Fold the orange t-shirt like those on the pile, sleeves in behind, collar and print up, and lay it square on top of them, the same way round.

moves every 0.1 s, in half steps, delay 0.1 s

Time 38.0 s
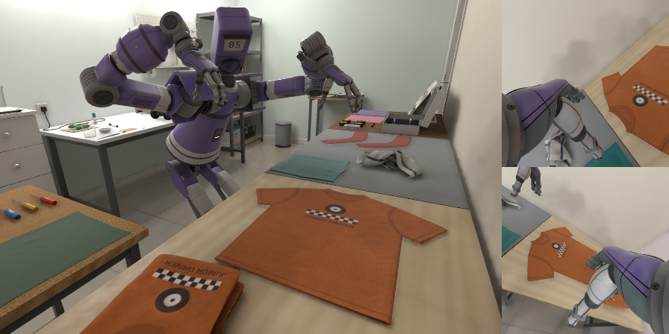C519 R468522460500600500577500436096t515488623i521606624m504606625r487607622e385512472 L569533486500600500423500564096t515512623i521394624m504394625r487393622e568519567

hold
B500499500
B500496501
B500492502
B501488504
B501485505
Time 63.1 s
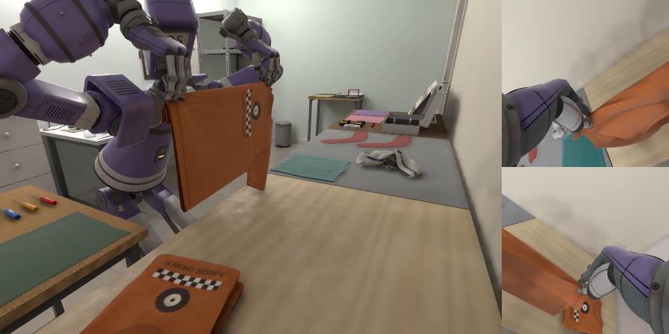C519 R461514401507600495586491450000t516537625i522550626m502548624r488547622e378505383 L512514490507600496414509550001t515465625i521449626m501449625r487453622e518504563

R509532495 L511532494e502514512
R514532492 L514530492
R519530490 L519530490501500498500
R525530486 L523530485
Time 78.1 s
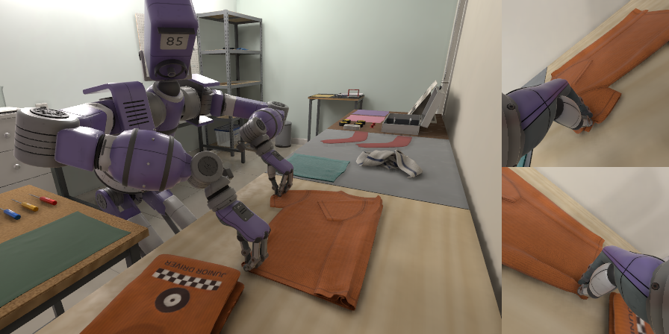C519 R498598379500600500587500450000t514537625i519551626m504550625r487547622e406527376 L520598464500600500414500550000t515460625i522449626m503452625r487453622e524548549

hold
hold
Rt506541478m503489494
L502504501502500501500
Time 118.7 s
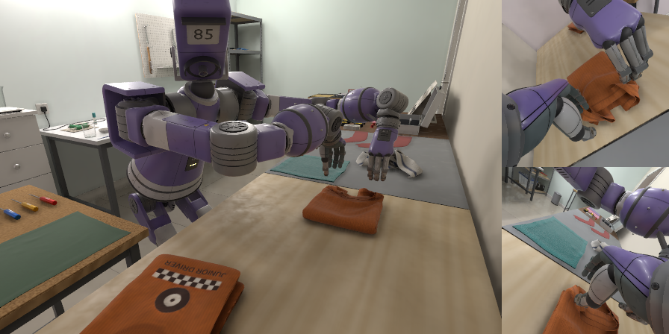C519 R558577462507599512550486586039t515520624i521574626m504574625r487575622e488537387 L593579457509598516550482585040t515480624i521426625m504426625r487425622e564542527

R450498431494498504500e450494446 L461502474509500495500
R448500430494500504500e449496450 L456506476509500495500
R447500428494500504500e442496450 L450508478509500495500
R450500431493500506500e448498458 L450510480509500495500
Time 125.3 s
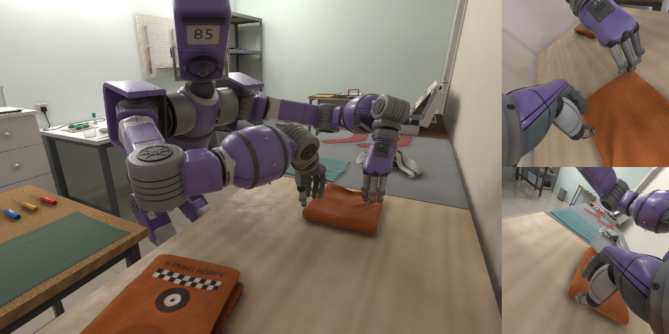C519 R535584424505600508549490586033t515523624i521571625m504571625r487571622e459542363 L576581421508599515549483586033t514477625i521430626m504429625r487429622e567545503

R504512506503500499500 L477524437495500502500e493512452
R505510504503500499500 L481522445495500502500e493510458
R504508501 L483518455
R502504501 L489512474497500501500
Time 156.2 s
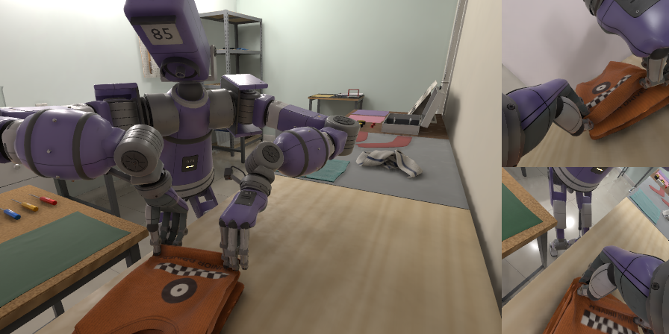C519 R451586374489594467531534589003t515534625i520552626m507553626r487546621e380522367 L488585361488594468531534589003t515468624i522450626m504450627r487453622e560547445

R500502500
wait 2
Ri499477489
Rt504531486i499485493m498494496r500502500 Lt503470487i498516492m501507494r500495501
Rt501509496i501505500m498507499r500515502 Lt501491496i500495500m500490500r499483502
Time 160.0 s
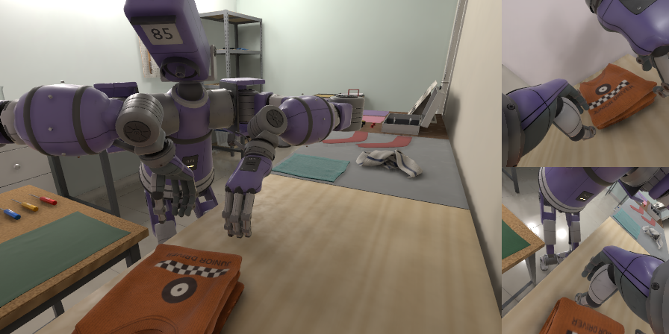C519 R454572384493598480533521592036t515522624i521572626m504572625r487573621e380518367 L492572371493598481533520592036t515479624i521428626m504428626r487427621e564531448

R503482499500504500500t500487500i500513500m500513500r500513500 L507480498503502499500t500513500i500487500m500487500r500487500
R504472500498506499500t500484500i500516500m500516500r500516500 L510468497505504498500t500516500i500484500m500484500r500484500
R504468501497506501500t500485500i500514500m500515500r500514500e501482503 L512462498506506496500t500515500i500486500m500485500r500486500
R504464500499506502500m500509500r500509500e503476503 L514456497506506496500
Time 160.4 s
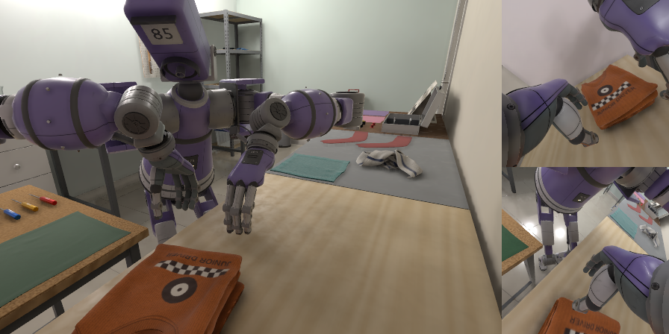C519 R455567384492598480536522591071t515504625i521590626m504590625r487591622e380516368 L493566370494599484535517592072t515496624i521410626m504410626r487409622e564527448

R504460500499508502500 L517454496508506497500
R504458500498510499500 L517450496508506497500
R504456500498510499500 L517448496508506497500
R504454500499508502500 L517446496508506497500
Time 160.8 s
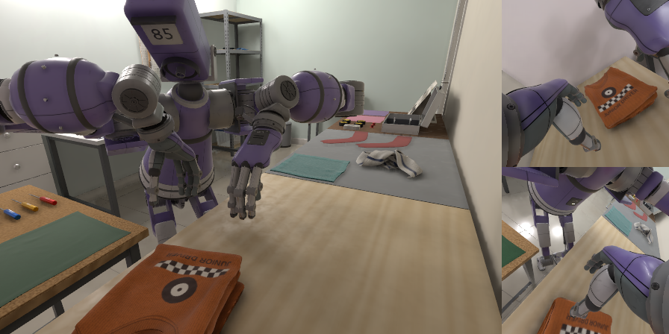C519 R456558384491597479542523588079t515499624i521594626m504594625r487595622e381512368 L497556370496599489540511591080t515501624i521406626m504405626r487406621e563521448

R506454500499508502500e504488500 L517448496508506497500e493466497
R504458500500510500500e507478505 L517450496508506497500
R504458500500510500500e505482504 L517450496508506497500
R504462500497508501500e509492499 L514454497508504497500
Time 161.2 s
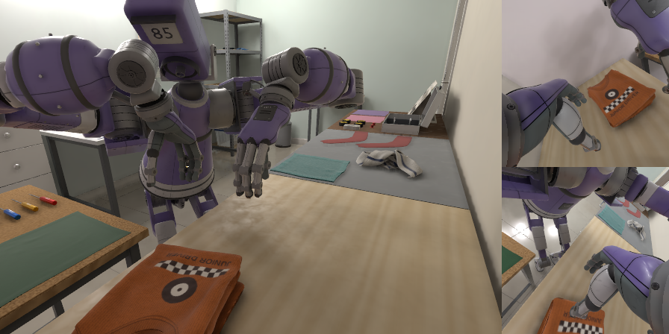C519 R456550384489597480547523585079t515499624i521594626m504594625r487595622e381509369 L500546369498600495543506590080t515501624i521406626m504405626r487406621e562516448

R504466500497506501500 L514460497505504498500
R504470500500506500500 L512464496505504498500
R502476501500506500500 L510472497505504498500
R503486499 L505482498
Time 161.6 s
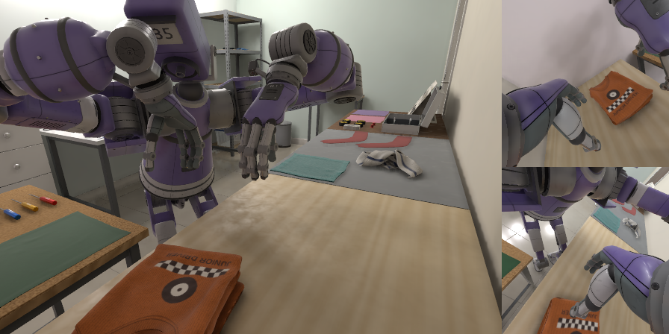C519 R457542384487597479551524582079t515499624i521594626m504594625r487595622e383506369 L503538369499600499547501588080t515501624i521406626m504405626r487406621e560511446

R500494500
hold
R500500500
hold
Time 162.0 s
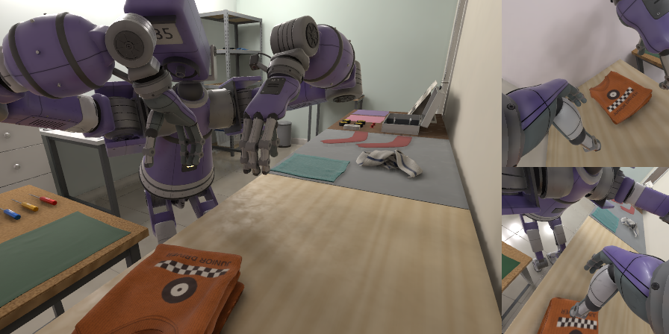C519 R457541384487597479552524582079t515499624i521594626m504594625r487595622e383506369 L503537369500600500547500588080t515501624i521406626m504405626r487406621e560511446

hold
hold
hold
hold
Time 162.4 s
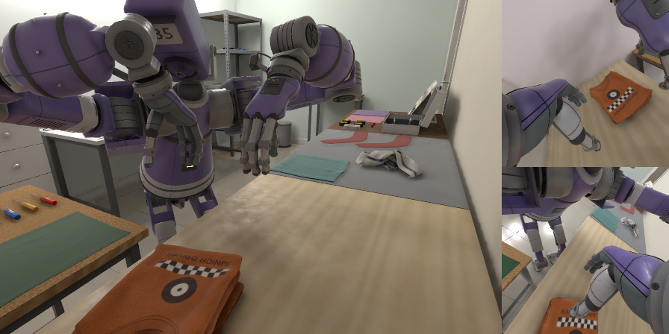C519 R457542384487597479552524582079t515499624i521594626m504594625r487595622e383506369 L503537369500600500547500588080t515501624i521406626m504405626r487406621e560511446

hold
hold
hold
hold
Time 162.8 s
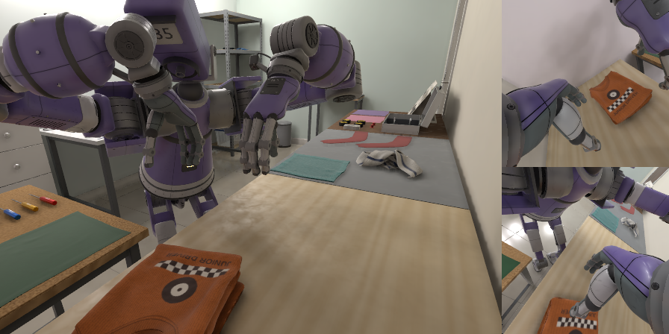C519 R457542384487597479551524582079t515499624i521594626m504594625r487595622e383506369 L503537369500600500547500588080t515501624i521406626m504405626r487406621e560511446

done
